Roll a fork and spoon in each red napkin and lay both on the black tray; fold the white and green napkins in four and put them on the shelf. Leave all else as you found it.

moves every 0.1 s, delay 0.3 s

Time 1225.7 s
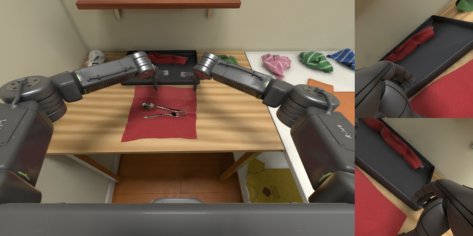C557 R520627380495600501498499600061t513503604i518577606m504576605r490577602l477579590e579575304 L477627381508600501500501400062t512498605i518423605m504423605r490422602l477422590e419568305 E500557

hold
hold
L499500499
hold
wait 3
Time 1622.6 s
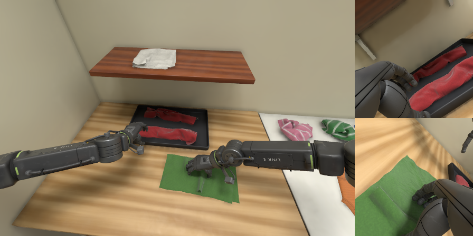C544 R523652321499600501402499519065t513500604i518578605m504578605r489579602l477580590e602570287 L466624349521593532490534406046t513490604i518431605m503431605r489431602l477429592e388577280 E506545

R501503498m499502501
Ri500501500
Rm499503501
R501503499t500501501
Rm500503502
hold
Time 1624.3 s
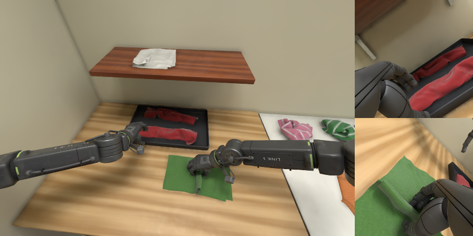C544 R523652321500600500402500520014t514536601i517558604m504566604r489572602l477573592e602570287 L466625349521593531490534406046t513490604i518431605m503431605r489431602l477429592e388577280 E506545

Rt498469507i500517502m500512502r500504500l500504500
R501501499t499481505i500510502m500504502r500497500l500497500
Rt500487502i500513502m500508502r500502500l500502500
Rt500493500i500510501m500506501
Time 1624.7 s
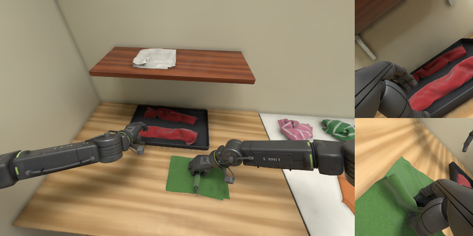C544 R524652320501600500402501520015t513530601i518555604m504560604r489566602l477568592e602570287 L466624349521593531490534406046t513490604i518431605m503431605r489431602l477429592e388577279 E506545

Rt500493500i500510500
Rt500497500m500505501
Rt500501500
Rt500504500i500497500m500498500r500498500l500498500
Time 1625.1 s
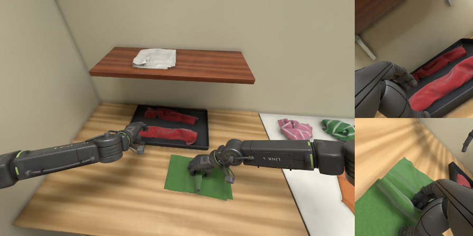C544 R524652321501600500402501520041t513513605i517566606m504566605r489567602l477569592e602570287 L466624349521593531490534406046t513490604i518431605m503431605r489431602l477429592e388577280 E506545

Rt501512499i500494500r500496500l500496500
Rt502526494i500486499m500493499
Rt503537487i500479496m500489498r500496500l500496500
R501503498500500500500t503531487i500479495m500488497r500494500l500494500
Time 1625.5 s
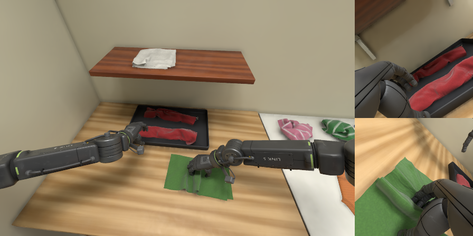C544 R524652321501600500402501520045t513511605i517570605m504568605r489567602l477569592e602570287 L466624349521593531490534406046t513490604i518431605m503431605r489431602l477429592e388577280 E506545

R501503498t502516493i500486496m500489498r500492500l500492500
Rt500504499i500492499m500494500r500493500l500493500
R501502499t499495503i499497500m500499501r500498500l500498500
Rt498482507i500504502m500504502r500503500l500503500
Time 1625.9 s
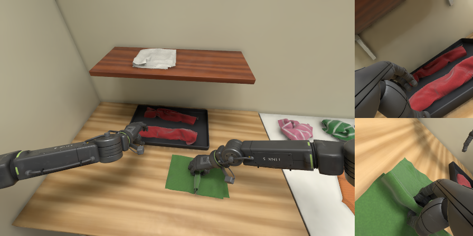C544 R524652320501600500402501520000t515543596i518554603m504558603r489562602l477564592e602570286 L466625349521593531490534406046t513490604i518431605m503431605r489431602l477429592e388577279 E506545

R501503499t498477507i500508502m500506502r500505500l500505500
Rt498479505i500509502m500507502
Rt499488502i500510502m500507502
Rt500491501i500509501m499506501
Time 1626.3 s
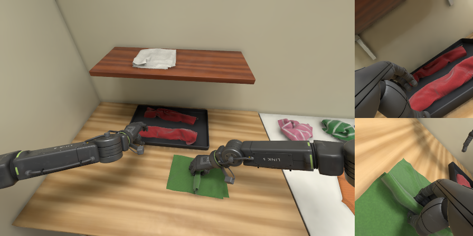C544 R524652321500600500402500520004t514537600i517553603m504555604r489558602l476559592e602570287 L466624349521593531490534406046t513490604i518431605m503431605r489431602l477429592e388577280 E506545

Rt500493501i500508501m499505501
Rt500494501
Rt500495501m500503502
hold
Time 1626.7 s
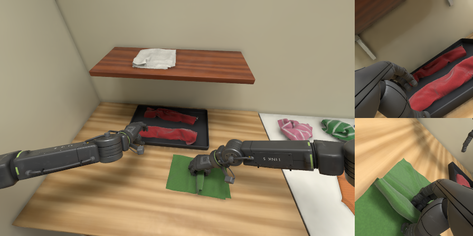C544 R524652321500600500402500520028t512519604i517560605m503560605r489561602l476563592e602570287 L466625349521593531490534406046t513490604i518431605m503431605r489431602l477429592e388577280 E506545

Rt500501500i501502501m500502501r500498500l500498500
Rt501511498i500496500m500499500r500496500l500496500
Rt502519496i500491499m500496499
R501504498t503527491i500485497m500493498r500497500
R502503498t502523491i500485496m500492498r500497500l501497500
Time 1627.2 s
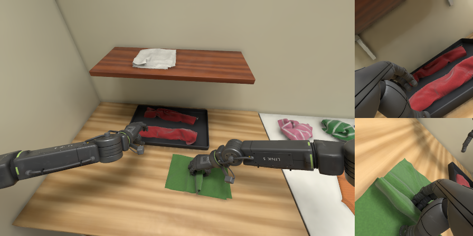C544 R524652321500600500402500520032t512517605i517562605m503561605r489561602l476562592e602570287 L466624349521593531490534406046t513490604i518431605m503431605r489431602l477429592e388577280 E506545

R502501498500500500500t501515493i500488496m500493498r500496500l501496500
Rt500503500i500495499m500497500r500495500l500495500
R501501499t500506498i499493498m500496500l500496500
R501502499500500501500t500503499i499494499m501497500r500497500l500497500
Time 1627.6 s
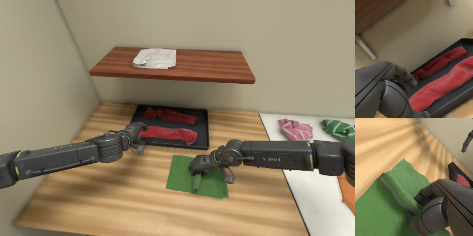C544 R524652320500600500402500520000t515540599i518551603m503554603r489556602l477558592e602570286 L466625349521593531490534406046t513490604i518431605m503431605r489431602l477429592e388577279 E506545

Rt501513494i499488497m501494499r500497500l500497500
R501502499t502515492i500487496m501493498
R501501499500500501500t502519490i500485495m500492498r500498500l500498500
R501502499t503520488i500484493m500492497r500498500l500498500
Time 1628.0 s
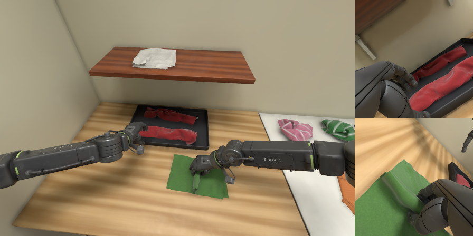C544 R524652320499600500402499520000t514539599i517551604m503552604r489551602l477553592e602571286 L466624349521593531490534406046t513490604i518431605m503431605r489431602l477429592e388577280 E506545

Rm500492497r500498500l500498500
Rt502521488i499483493m500492497r500498500l500498500
R501501498500500501500
Rr500499500
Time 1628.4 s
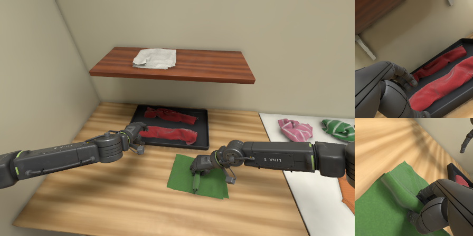C544 R524652320498600500402498520000t515540600i518551604m504551604r489549602l477551592e603571285 L466625349521593531490534406046t513490604i518431605m503431605r489431602l477429592e388577279 E506545

Rt502521487i497482493m501491497r500498500l500498500
R501502499
Rt502521487
Ri501480492
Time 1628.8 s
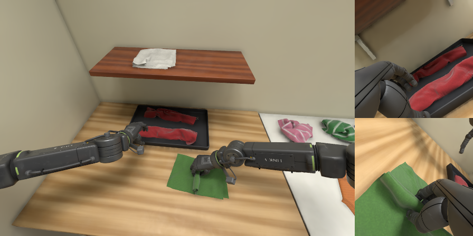C544 R524652320497600500402497520000t516541600i519551605m503549604r489547602l477549592e603571285 L466624349521593531490534406046t513490604i518431605m503431605r489431602l477429592e388577279 E506545

Rt504522487r500499500
Rm500492496l500499500
hold
Rt499522486i492483493m500493497r500499500
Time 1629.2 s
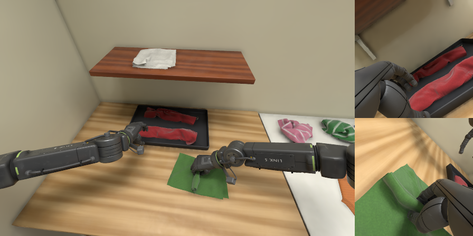C544 R524652321496600500402496520000t516541600i520551605m504548604r489545602l476547592e603571285 L466624349521593531490534406046t513490604i518431605m503431605r489431602l477429592e388577280 E506545

hold
Ri492482492l501499500
Rt500522486i493481492m500494497
Rr500499500
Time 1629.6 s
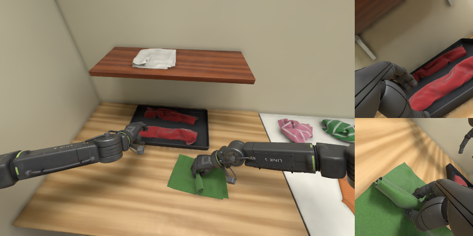C544 R524652321496600500402496520000t518542600i525549605m503546604r489545603l476546592e603571285 L466624349521593531490534406046t513490604i518431605m503431605r489431602l477429592e388577279 E506545

Ri495480491
Rt501522486m501494497
R500502499
R500498499e499497501 L500495499e500495501
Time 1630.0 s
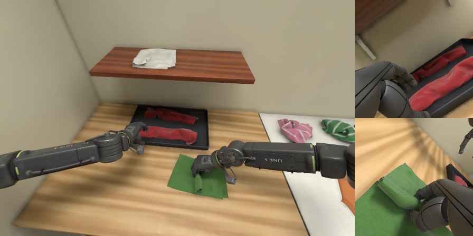C544 R524652321496600500402496520000t516542600i522550605m503545604r489543603l477545592e603571285 L466624349521593531490534406046t513490604i518431605m503431605r489431602l477429592e388577280 E506545

R500492499e499490501 L500489499e500488501
R501483499e499482500 L500480499e500481501
R500474499501500500500e500475500 L501473498e500476501
R500469498e501473499 L501470498e500474501
R500469498e501473500 L501470498e500473501
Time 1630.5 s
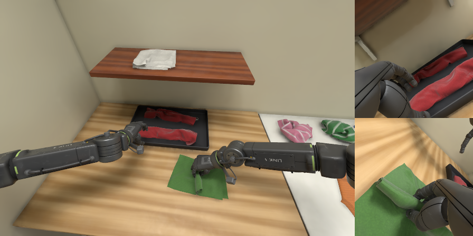C545 R524652320497600500402497520000t516542600i522550605m503545604r489543603l477545592e603571285 L466624349521593531490534406046t513490604i518431605m503431605r489431602l477429592e388576279 E506545

R500471499e500474500 L500472499e501474501
R500474499e499475500 L500474499e501475501
R500475499e499475500 L500474499e501475501
R500475498e499475500 L501475499e501475501
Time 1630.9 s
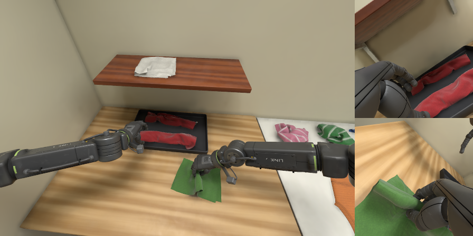C544 R524651320497600501402497520000t516542600i522550605m503545604r489543603l477545592e604570285 L466623349521593531490534406046t513490604i518431605m503431605r489431602l477429592e388576280 E506545

R500473498e499474500 L501473499e501474501
R500471499e499473500 L501472499e501473501
R500471499e499472500 L500471499e501472501
R500472499e499473501 L500472499e501472501
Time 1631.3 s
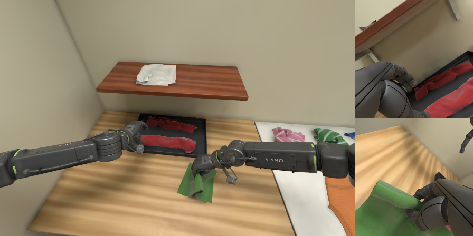C544 R524651320497600500402497520000t516542600i522550605m503545604r489543603l477545592e603571285 L466623349521593531490534406046t513490604i518431605m503431605r489431602l477429592e388576279 E506545

R500475498e499475501 L500475499e501474501
R500481499e498480501 L500481499e502479501
Le502487501
hold
